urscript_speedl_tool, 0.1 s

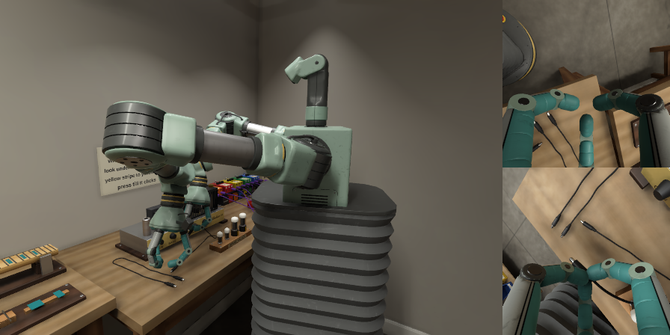R -195 366 844, -10 94 -33, 26 34 90, 2, tips 0 -6 127, 10 4 131, -10 4 131. L -219 363 616, -10 94 -33, -28 -34 -90, 20, tips 0 18 132, 16 -9 132, -16 -9 132. Base. Camera 482, 0 17 98, 100 -1 0

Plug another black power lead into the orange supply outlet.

speedl(in_tool([-0.010, 0.178, -0.139, 0.00, 0.00, 0.00]), a=5) # right
rq_move(255) # right
set_thumb([0.000, 0.000, 0.000]) # right
set_index([0.000, 0.000, 0.000]) # right
set_middle([0.000, 0.000, 0.000]) # right
speedl(in_tool([-0.089, -0.201, -0.067, 0.01, -0.06, -0.03]), a=5) # left
rq_move(218) # left
set_thumb([0.000, 0.000, 0.000]) # left
set_index([0.000, 0.000, 0.000]) # left
set_middle([0.000, 0.000, 0.000]) # left
set_base([0.000, 0.000, 0.00])
